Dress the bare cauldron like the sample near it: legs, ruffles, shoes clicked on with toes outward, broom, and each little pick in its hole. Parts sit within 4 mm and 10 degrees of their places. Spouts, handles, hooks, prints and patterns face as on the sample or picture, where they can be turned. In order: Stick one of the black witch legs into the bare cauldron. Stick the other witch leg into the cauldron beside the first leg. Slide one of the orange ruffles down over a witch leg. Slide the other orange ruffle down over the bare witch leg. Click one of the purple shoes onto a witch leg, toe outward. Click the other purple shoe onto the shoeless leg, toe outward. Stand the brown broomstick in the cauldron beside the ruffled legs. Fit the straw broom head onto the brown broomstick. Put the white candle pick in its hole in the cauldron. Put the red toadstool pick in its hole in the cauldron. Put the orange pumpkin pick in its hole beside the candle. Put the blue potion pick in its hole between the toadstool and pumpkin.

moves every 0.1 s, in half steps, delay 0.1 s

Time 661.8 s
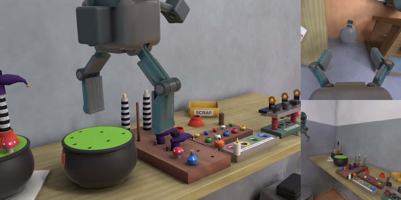C513 R492525343500600503577502436096e516474335

hold
R498500507
R497500518503498497500
R492500544507496494500
R487500570510494491500
R481500599515492487500
R477502619517490487500
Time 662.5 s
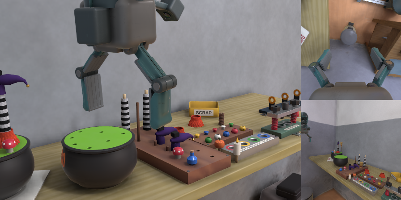C513 R491525348502600505578502437096e514474338

R475502633520490484500
R474500639522490483500
R473498640522490483500
R473498640523488485500
R473500640523488485500
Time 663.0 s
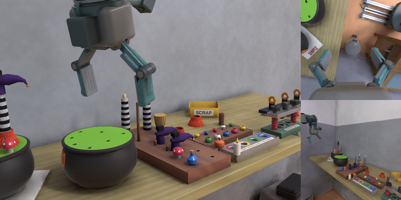C513 R486525373512598518582501442096e503475354

R473500641523488485500
R473500640523488485500
R473500640525488484500
R473500640525488486500
R473500640525488486500
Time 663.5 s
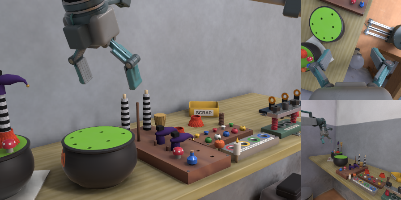C513 R481525400519592534586501449096e492477371

R473500641523488487500
R473498640523488487500
R473498635524488489500
R477498626524490489500
R481500604520492490500
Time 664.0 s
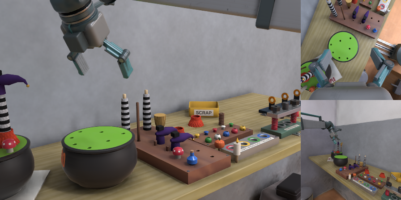C513 R475525430524583551590500457096e482482391

R485500577515494494500
R491500548509496495500
hold
hold
R499500502
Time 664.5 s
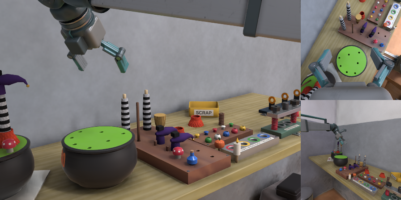C513 R472525443525577558592500460096e479484398

hold
hold
R497506509500500500490
R496516520502498499460
R492534544
R490552565504498499460
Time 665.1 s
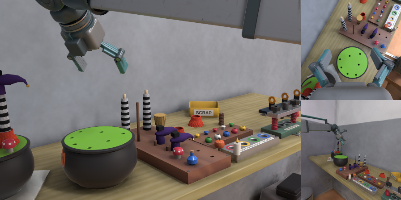C513 R471527446525577559592500461091e479486400

R493570583504498499460
R499584596504498499461
R506590598506498498500
R515594600
R519590592504498499500
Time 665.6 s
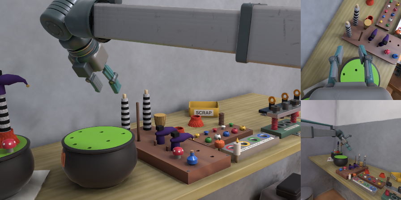C513 R471542463525575562592500462041e478501415

R523584583504496499500
R521566565
R517548543
R509526524
hold
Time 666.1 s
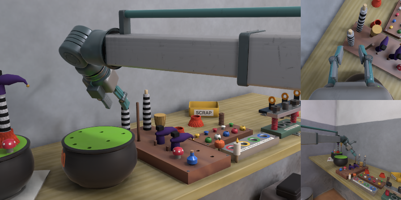C513 R475555475525573563593500463041e481512424

hold
hold
hold
R504508507
R506518515
R512534528
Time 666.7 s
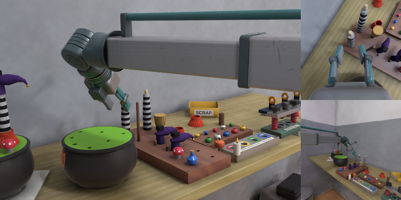C513 R475556477525573563593500464041e481514426

R518546539
R519550542
R519548542
R514538533
R510530526
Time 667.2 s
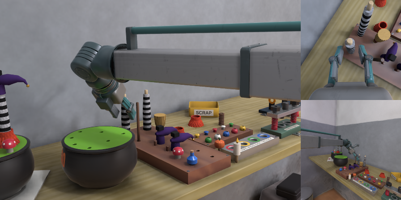C513 R479565485525573563593500463041e484522433

R505518515
R502510508
hold
R500500500500500500460
R500500500
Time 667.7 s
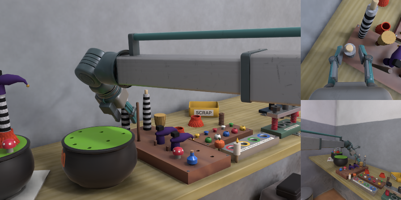C513 R479567486525573563593500464041e485525435

hold
hold
hold
hold
hold
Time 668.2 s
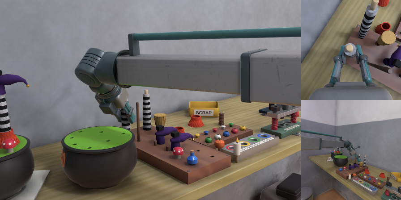C513 R479567486525573563593500464023e485525435

hold
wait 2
R500488500
R500474500
R500454500500498500500
R499440496500492500500
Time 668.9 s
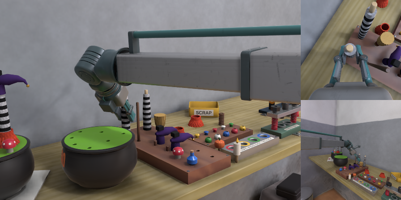C513 R479564486525573563593500464023e485522435

R492430481502480499500
R483426463502468499500
R473422437502460501500
R464424415501456502500
R459426397500458500500
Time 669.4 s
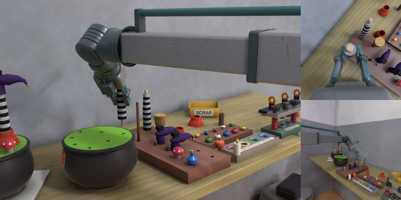C513 R476552480514573567598500480023e488512429

R456432386500458500500
R458444381500458500500
R464456379500456500500
R476476384500454500500
R487494393500454500500
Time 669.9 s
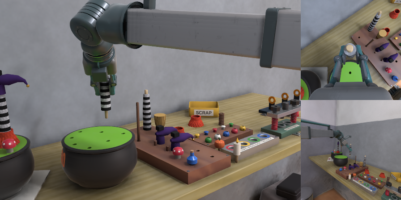C513 R468539456492573568599500512023e494500404

R498508415500460500500
R503512439500470500500
R502512466
hold
R500504494
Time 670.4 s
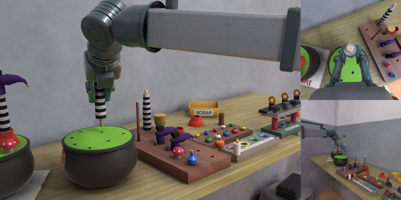C513 R468541444479573565595500530023e501501394

hold
hold
hold
R502506499
R501514498
R501520498
